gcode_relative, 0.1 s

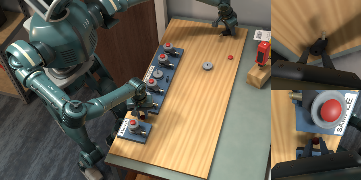R 381 57 27, 0 0 -100, -72 -69 0, 23. L 362 763 28, 9 25 -97, -92 38 1, 40. Base. Camera 1190 -576 1390, -52 40 -75, 71 69 -12

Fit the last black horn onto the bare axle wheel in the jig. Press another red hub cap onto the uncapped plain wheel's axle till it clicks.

T1 G91 G1 X0.0 Y0.0 Z10.0 A0.0 B0.0 C0.0 S0.0
T2 G91 G1 X-0.5 Y-1.3 Z11.0 A0.0 B0.0 C0.9 S29.8
